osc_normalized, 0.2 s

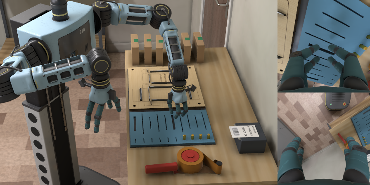R 438 -255 1168, 0 0 -100, 0 100 0, 112, tips 19 -66 131, 19 66 131, -19 66 131, -19 -66 131. L 469 245 867, -1 1 -100, 84 -54 -1, 21, tips 19 19 131, 19 -18 131, -19 -19 131, -19 19 131. Base. Camera 1151 -1137 2056, -44 69 -57, 85 53 -2

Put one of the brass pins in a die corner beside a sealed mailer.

[0.000, 0.000, 0.000, 0.000, 0.000, 0.000, -1.00, 0.000, 0.000, 0.000, 0.000, 0.000, 0.000, 0.000, 0.000, 0.000, 0.000, 0.000, 0.000, 0.176, -0.236, 0.001, -0.009, -0.002, 0.073, 0.61, 0.000, 0.000, 0.000, 0.000, 0.000, 0.000, 0.000, 0.000, 0.000, 0.000, 0.000, 0.000, 0.000, 0.000, 0.000]
